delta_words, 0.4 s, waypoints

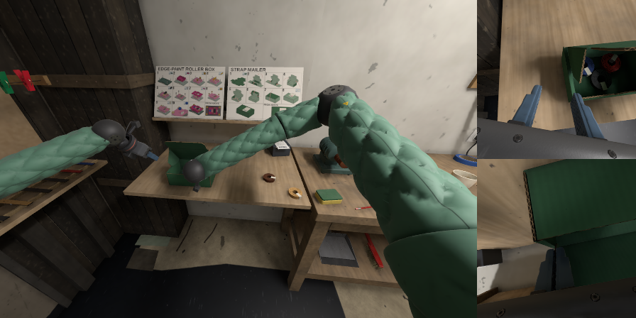R -142 444 655, 7 49 87, -100 1 8, 2. L -394 366 620, 16 78 60, 92 11 -39, 44. Base. Head -8 31. Camera 540, 0 52 85, 100 0 0

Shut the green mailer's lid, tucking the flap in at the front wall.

R right 0 tipaway 0 open 1 L right 1 up 47 away 14 tipnear 6 cw 15 tipleft 7 open 11 B500500500 E501500
